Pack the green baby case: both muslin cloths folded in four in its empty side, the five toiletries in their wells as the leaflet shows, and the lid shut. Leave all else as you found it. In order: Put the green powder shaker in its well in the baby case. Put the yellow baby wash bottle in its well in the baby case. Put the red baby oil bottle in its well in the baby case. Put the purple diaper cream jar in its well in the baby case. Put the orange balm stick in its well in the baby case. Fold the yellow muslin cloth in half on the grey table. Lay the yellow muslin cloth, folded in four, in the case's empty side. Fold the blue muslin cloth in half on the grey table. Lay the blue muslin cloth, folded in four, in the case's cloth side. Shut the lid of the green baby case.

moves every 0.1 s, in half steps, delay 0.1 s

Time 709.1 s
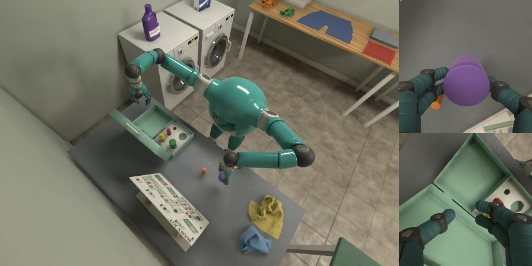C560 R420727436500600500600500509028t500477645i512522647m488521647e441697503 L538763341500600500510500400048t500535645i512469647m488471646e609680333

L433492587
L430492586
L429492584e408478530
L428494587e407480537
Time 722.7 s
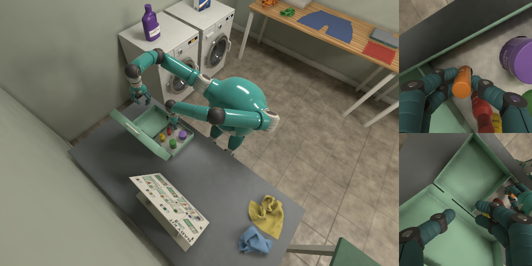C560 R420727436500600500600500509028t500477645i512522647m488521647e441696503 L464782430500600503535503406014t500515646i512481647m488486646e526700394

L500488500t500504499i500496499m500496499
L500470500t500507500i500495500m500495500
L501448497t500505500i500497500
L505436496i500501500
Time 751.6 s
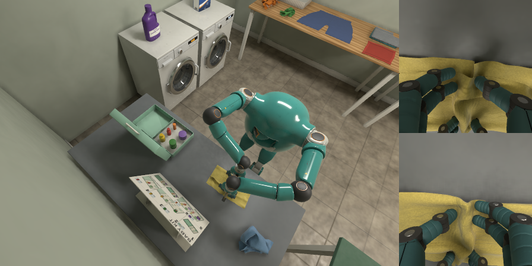C560 R564792340497600493591500459019t500482645i512519646m488515646e521695390 L551793321504600505416501555021t500520645i512479646m488484646e619714303

Rt500504500i500497501 Lt500496501i500503501m500505500
R498504501t500504500i500497501m500495500 Li500503501m500505500
Rt500504500i500497501m500495500 Lt500496501i500503501m500505500
Rt500505500i500496501m500495500 Lt500495500i500504500m500505500
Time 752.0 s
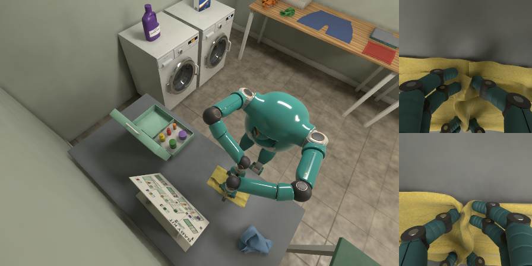C560 R564792340497600493591500459010t500486645i512515646m488511647e521695390 L551793321504600505416501555012t500516646i512483646m488489647e619714303

Rt500505500i500496501m500495500 Lt500495500i500505500m500505500
Rt500505500i500496501m500495500 Lt500495500i500505500m500505500
Rt500505500i500496500m500494500 Lt500495500i500504500m500505500
Rt500505500i500495500m500494499 Lt500495500i500504500m500505500
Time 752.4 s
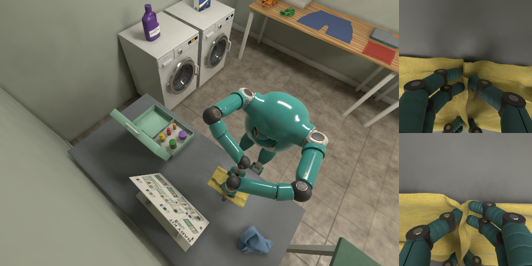C560 R564792340497600493591500459003t500489646i512512647m488507647e521695390 L551793321504600505416501555003t500510645i512488646m488493647e619714303

Rt500506500i500495500m500493499 Lt500495500i500504501m500506500
Rt500501499i500495500m500497499 Lt500497500i500504500m500507499
Ri500495500 Lt500500499i500505500m500503499
Ri500494500 Li500506499
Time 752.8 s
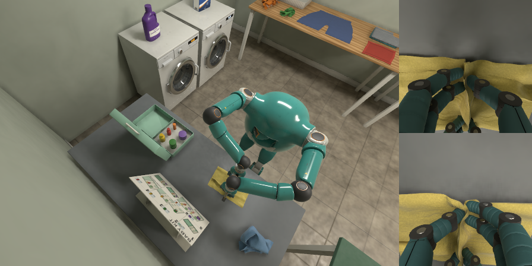C560 R564792340497600493591500459000t500490646i512507647m488506647e521695390 L551793320504600505416501555001t500510646i512490647m488494648e619714303

Ri500494500 Lt500499499i500506499
Ri500494500 Li500506500
Rt500504499i500498499m500497499 Lt500499500i500505500
Rt500508497i500496497m500493497 Li500501500m500503499
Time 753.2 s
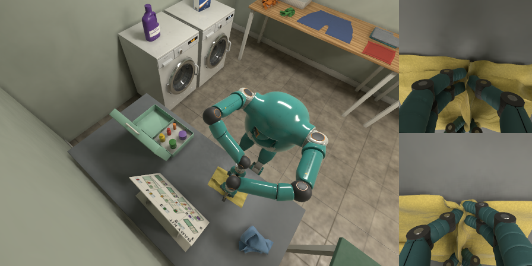C560 R564792340497600493591500459000t500489646i512504647m488505647e521695390 L551793320504600505416501555000t500511646i512494647m488494648e619714303

Rt500512495i500493496m500490496 L500504500t500494497i500503498m500506497
R498496501t500513494i500492496 L500496500t500490496i500506497m500510496
R498484501t500512495 L500484500t500487494i500509496m500512495
R500470500m500491496 L499468498
R501460502 L500460500
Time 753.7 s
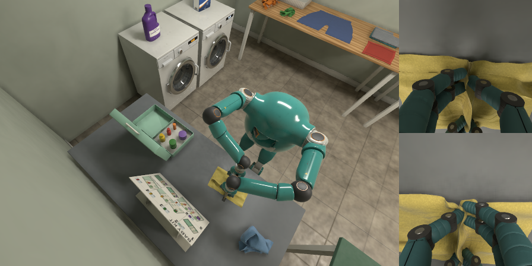C560 R564790340497600494591500459000t500491645i512504646m488503647e520693391 L551791320504600505416501555000t500511646i512494647m488495647e620712303

R501464502e503474512 L500464500
R500474500 L500472500
R500486500 L502486499
hold
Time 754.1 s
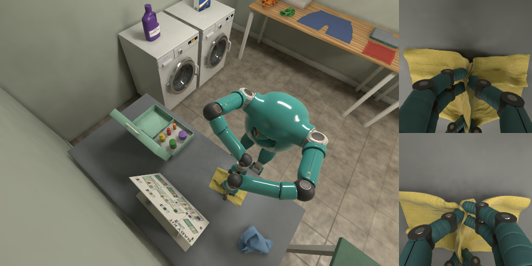C560 R564783341497600494591500459000t500491645i512504646m488503647e521689393 L551784320504600505416501555000t500511646i512494647m488495648e621709303

hold
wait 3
L498502501
hold
hold
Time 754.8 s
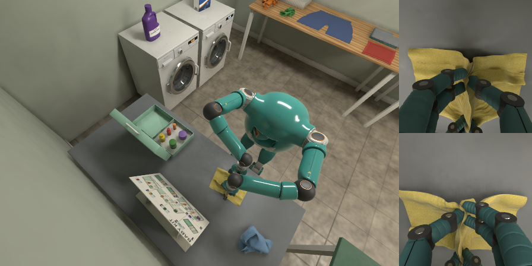C560 R564783341497600494591500459000t500491645i512504646m488503647e521690393 L551784321505600505416501555000t500511646i512494647m488495648e620709303

hold
hold
hold
R494478505500492500500 L501478502500490500500e500478504
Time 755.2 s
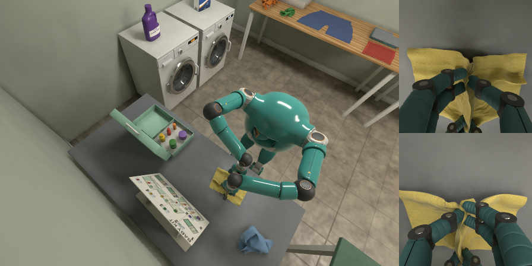C560 R564783341497600494591500459000t500491645i512504646m488503647e521690393 L551783321505600505416501554000t500511646i512494647m488495648e620709303

R487454510500482500500 L501454506500482500500e504468505
R482432517500474500500 L501430511500474500500e507460506
R478420524500470500500 L502420514500468500500
R469412528499464498500 L500412518500460500500
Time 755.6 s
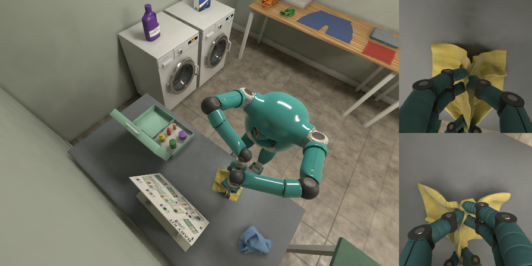C560 R559767345498600493598500478000t500491645i512504646m488503647e517684402 L551768323503600506406501535000t500510646i512494647m488495648e622700304

R462416533500460500500 L498416525500456500500
R457424540500456500500 L494424534500452500500
R452432543500452500500 L494432543499448498500
R447438547500450500500 L490438549499446498500
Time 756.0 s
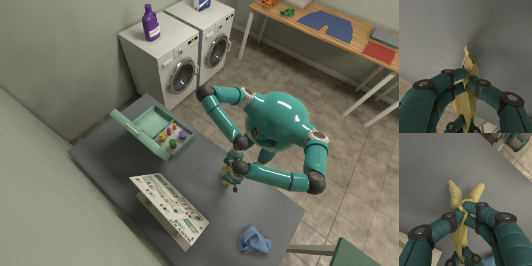C560 R549751354501600493599500512000t500491645i512504646m488503647e510681418 L550752331501600507400501498000t500510646i512495647m488496647e622691308

R444444551500450500500 L488444554500446500500e489454534
R441450552500448500500e477506577 L484450560500444500500
R440456555502446499500e482508575 L480454567500442500500
R438462556502448499500e484512574 L477460573500442500500
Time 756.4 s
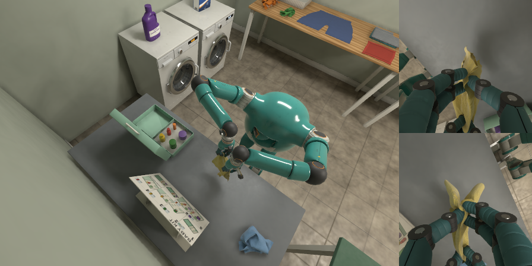C560 R538741364504600494590499544000t500491645i512504646m488503647e504682436 L547742342498600506407501463000t500510646i512495647m488496647e619681316

R436470557500448500500 L476470580500444500500
R434472557498448501500 L471472584501444502500
R435478559501448502500 L468478588500444500500
R435480559501450502500 L466480591500446500500
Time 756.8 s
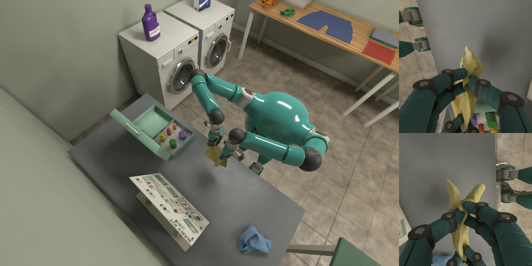C560 R522735378506600496563499578000t500491645i512504646m488503647e501687451 L540735363496600505434501425000t500510645i512495647m488496647e612675329

R435486559500452500500 L464484592500448500500
R439490559500456500500 L462490589501452502500
R446494554501458502500 L463494586501456502500
R457494545501466502500 L470496572500464500500e466512560
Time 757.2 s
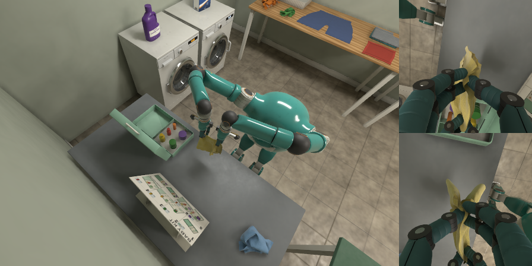C560 R510732390507600498536499593000t500491645i512504646m488503647e501692463 L532733382494600503464501407000t500510645i512495647m488496647e604672346

R467496533500476500500 L476496553500474500500e472516544
R480498518500486500500 L487498528501486502500
hold
hold
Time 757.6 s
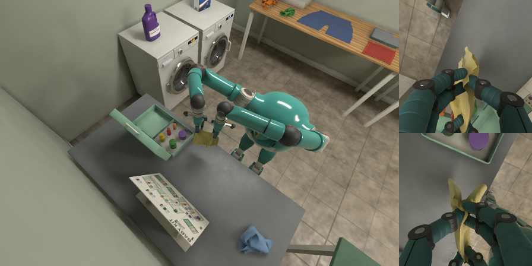C560 R506732394508600499527499596000t500491645i512504646m488503647e502693467 L529733387494600503472501404000t500510645i512495647m488496647e600674352

R501500497501500502500 L499500498500500500500
hold
hold
hold
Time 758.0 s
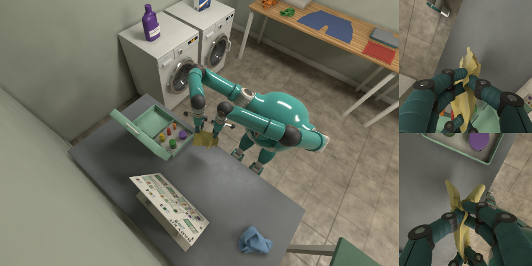C560 R506732394507600499527499596000t500491645i512504646m488503647e502693467 L529733387494600503472501404000t500510645i512495647m488496647e600674352

hold
hold
hold
hold
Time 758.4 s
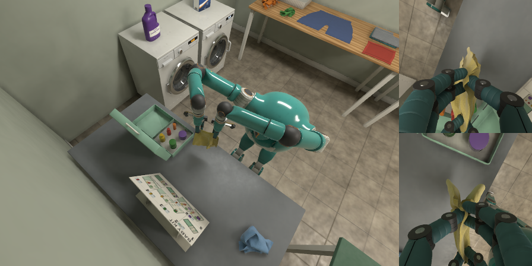C560 R506732394507600499527499596000t500491645i512504646m488503647e502693467 L529733387494600503472501404000t500510645i512495647m488496647e600674352

hold
hold
hold
hold
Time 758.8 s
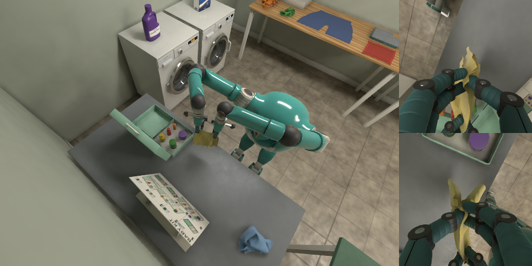C560 R506732394507600499527499596000t500491645i512504646m488503647e502693467 L529733387494600503472501404000t500510645i512495647m488496647e600674352

hold
B502497497
B504492492
B506487487
B508482483
